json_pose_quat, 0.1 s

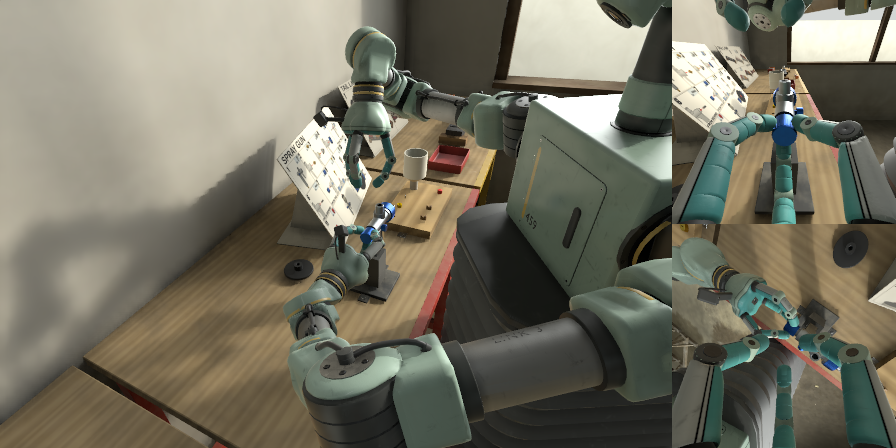R 360 -227 283, 10 37 -92, -45 -81 -38, 38, tips 0 -27 146, 23 14 146, -23 13 147. L 357 -192 166, -47 -88 -1, -77 40 50, 20, tips 0 18 145, 15 -9 145, -16 -10 145. Base. Camera 413 449 644, 1 -82 -57, -100 3 -6
{"right": {"position": [0.360, -0.227, 0.283], "rotation": [0.198, -0.951, 0.239, -0.003], "gripper": 0.038, "thumb": [0.000, -0.027, 0.146], "index": [0.023, 0.014, 0.146], "middle": [-0.023, 0.013, 0.147]}, "left": {"position": [0.357, -0.192, 0.166], "rotation": [0.675, 0.511, -0.496, 0.194], "gripper": 0.020, "thumb": [0.000, 0.018, 0.145], "index": [0.015, -0.009, 0.145], "middle": [-0.016, -0.010, 0.145]}, "base": [0.000, 0.000, 0.000]}

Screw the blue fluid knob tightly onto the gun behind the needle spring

{"right": {"thumb": [0.000, -0.026, 0.146], "index": [0.023, 0.013, 0.146], "middle": [-0.023, 0.014, 0.147]}, "left": {"position": [0.356, -0.193, 0.166], "rotation": [0.625, 0.394, -0.589, 0.329], "gripper": 0.005, "thumb": [0.000, 0.008, 0.141], "index": [-0.002, -0.002, 0.137], "middle": [0.000, -0.003, 0.137]}}
